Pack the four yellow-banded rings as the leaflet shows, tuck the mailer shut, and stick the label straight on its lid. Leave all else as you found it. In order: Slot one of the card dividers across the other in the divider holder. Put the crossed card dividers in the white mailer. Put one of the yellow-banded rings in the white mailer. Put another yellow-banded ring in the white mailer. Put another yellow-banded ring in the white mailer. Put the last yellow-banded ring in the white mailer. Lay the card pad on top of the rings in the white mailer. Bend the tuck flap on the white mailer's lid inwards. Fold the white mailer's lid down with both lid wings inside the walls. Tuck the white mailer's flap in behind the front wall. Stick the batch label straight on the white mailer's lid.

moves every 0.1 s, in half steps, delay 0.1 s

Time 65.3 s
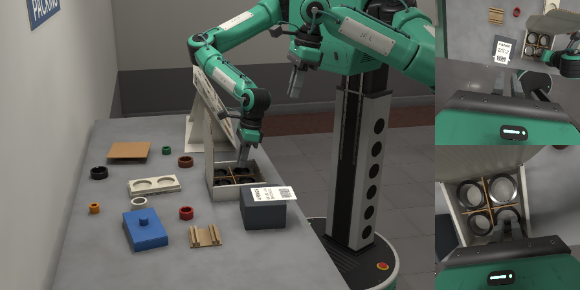C523 R515662590479598497486500599017e486587673 L546594541479598498487499599015e640578525

R499394502
R499404504e487452500
R501426504e493460495
R501458503e497478497
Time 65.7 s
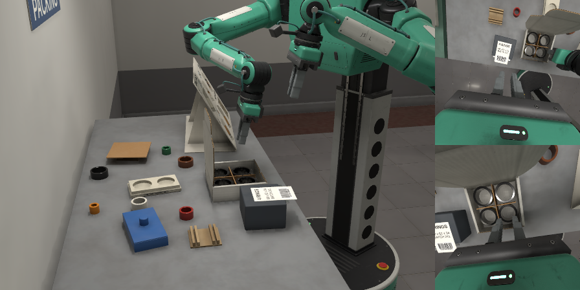C523 R515642590479598497486500599023e482578674 L546594541479598498487499599015e640578525

R501486503500500500503
hold
hold
hold
hold
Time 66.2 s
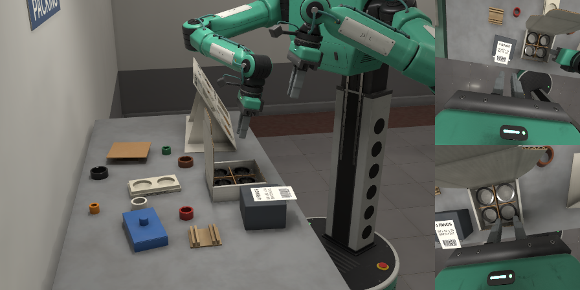C523 R515639590479598497486500599026e482575673 L546594541479598498487499599015e640578525

B501502500
B504507501
B508515501
B513523501
B518531501
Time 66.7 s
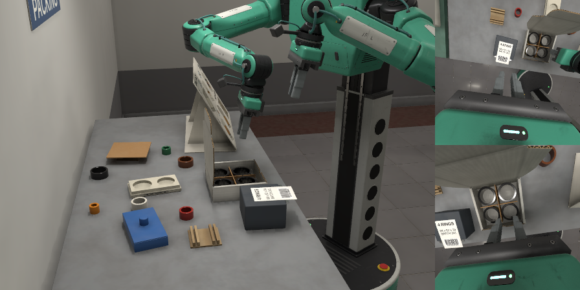C523 R515639588480598497486500599026e482575670 L547594538479598498487500599015e641578522

B522539502
B525545502
B528550502
B531554502
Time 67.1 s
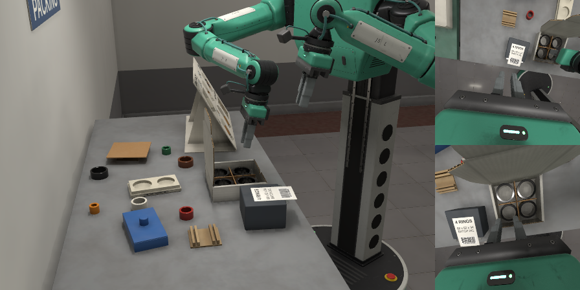C523 R518639568480598497485500599026e484575651 L549594519479598498486499599015e644578504

B533558503
B534561503
B534562503
B534562502
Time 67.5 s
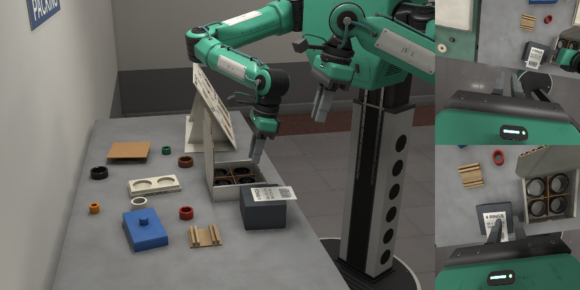C523 R522639540480598497485500599026e488575622 L554594491479598498486499599015e648578477

B534561503
B533558503
B532555503
B529551502
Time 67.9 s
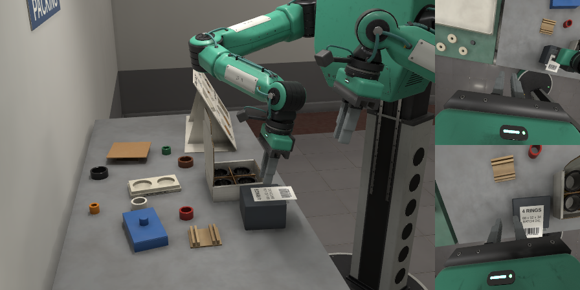C523 R527639509479598497484500599026e492575592 L559594461479598498485499599015e653578447

B526546502
B522540502
B519534501
B515526501
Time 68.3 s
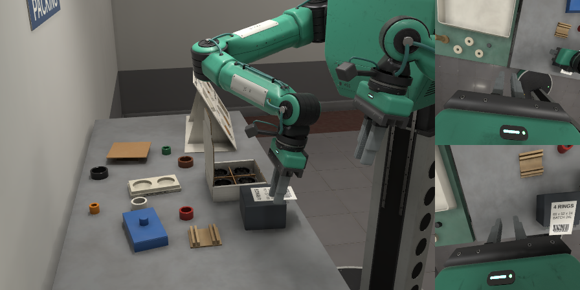C523 R530639486480598497483500599026e494575568 L563594437479598498484499599015e657578425

B510518501
B505509501
hold
hold
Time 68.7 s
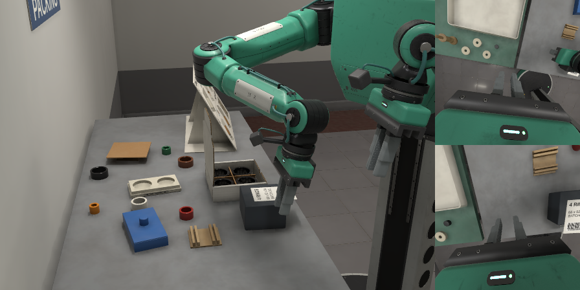C523 R532639476480598497483500599026e496575559 L565594428479598498484499599015e659578415

hold
hold
hold
R475506520502500501500 L501498503
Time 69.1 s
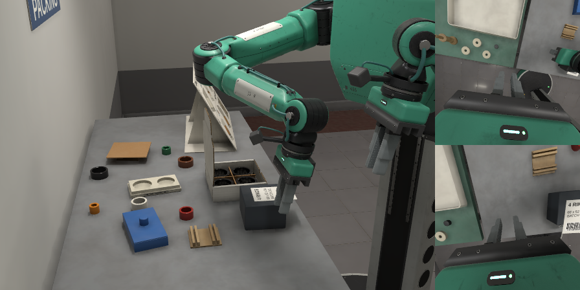C523 R531639477480598496483500599026e496575559 L564594428479598497484499599015e659578416

R445512545503502499500
R418518564504502500500
R404522573505502498500e460500579
R400524578507502499500e462498584
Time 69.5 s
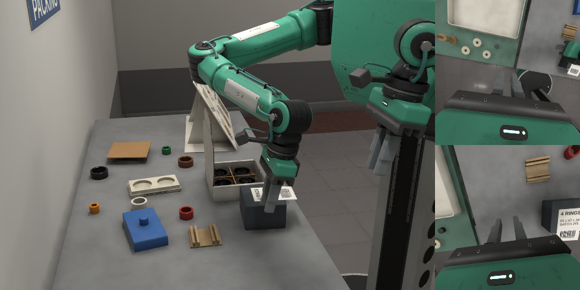C523 R521641484479598499484498599026e491575568 L565594428479598497484499599015e659578416

R401524581507502499500e467496582
R401522581506502500500 L502498501
R400520583508502501500
R401520585509502499500
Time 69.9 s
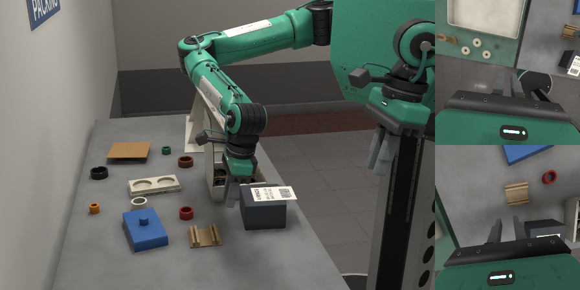C523 R500647501480598503485493599026e483575586 L565594428479598497484499599015e659578416

R403520586509502499500e485494574
R402516588509502499500e489490571
R404514589509502499500e492490568
R407514592511504500500e495492561
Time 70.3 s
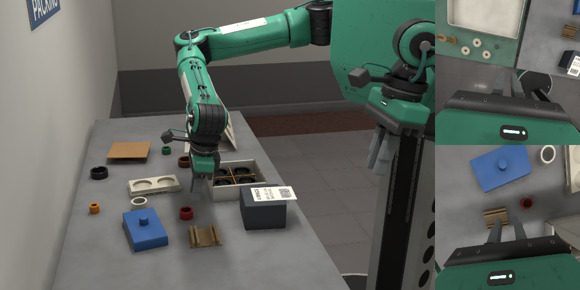C523 R479651519481598510486487598026e480573603 L564594428479598497484499599015e659578416

R409514593511504500500e497494555
R409510593512504498500e500496549
R412508596513502499500e501496546
R415506599513502499500e501496539
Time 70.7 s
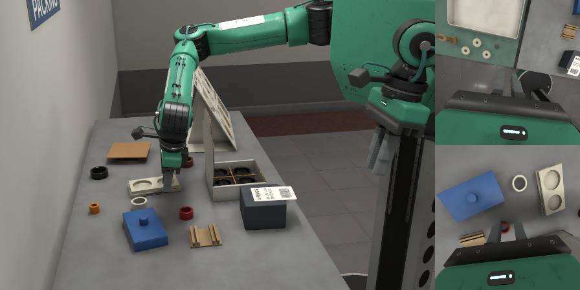C523 R459655539483597518488479597026e480572617 L564594428479598497484499599015e659578416

R417506600513504499500e503496540
R420504604515504500500e503496531
R423502607517504500500e502494527
R426498610520506499500
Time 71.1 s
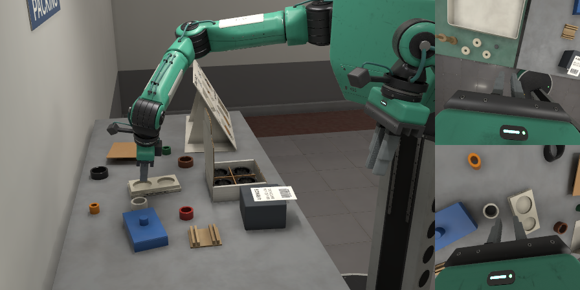C523 R441656561484594529490469595026e480571626 L564594428479598497484499599015e659578416

R431496612522506500500
R440496618524506499500
R445496620529506499500e502500505
R454498626533508498500e501502498
